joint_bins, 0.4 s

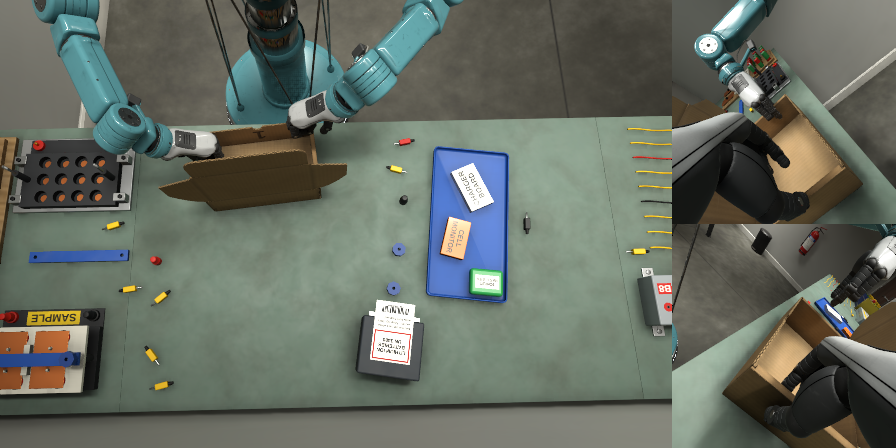R joints 51 20 -47 65 78 -76 -70, 507 -107 55, 1 0 -100, -7 100 0, 2, tips 15 33 124, 16 58 125, 6 44 72. L joints 46 27 -38 90 72 -82 -45, 484 119 131, 0 0 -100, -13 99 0, 21, tips 16 -22 124, 15 -72 125, 7 -44 74. Torso joints 355. Base. Camera 899 159 1007, -24 1 -97, 2 100 0

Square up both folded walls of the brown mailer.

126 124 127 117 127 133 119 0 128 125 128 128 123 128 128 128 128 129 127 128 127 128 128 127 55 128 128 128 128 128 128 128 128 128 128 128 128 128
